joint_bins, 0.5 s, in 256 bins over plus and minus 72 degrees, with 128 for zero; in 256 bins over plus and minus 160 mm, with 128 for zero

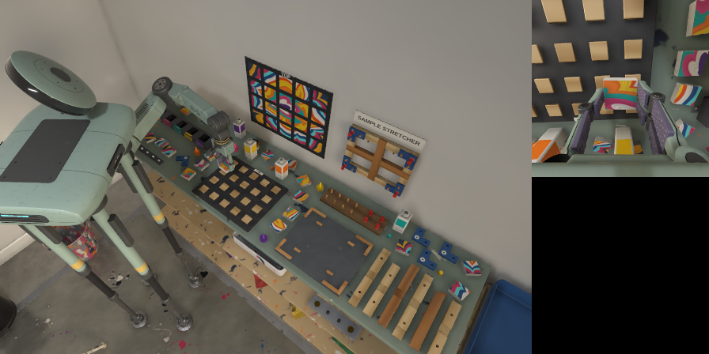R joints 24 108 81 109 70 93 84, 290 -446 83, 0 1 -100, 63 78 1, 49. Torso joints 607. Base. Camera -666 -728 1162, 63 7 -77, 7 -100 -4

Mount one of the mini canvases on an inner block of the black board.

155 130 134 117 128 125 110 89 128 128 128 128
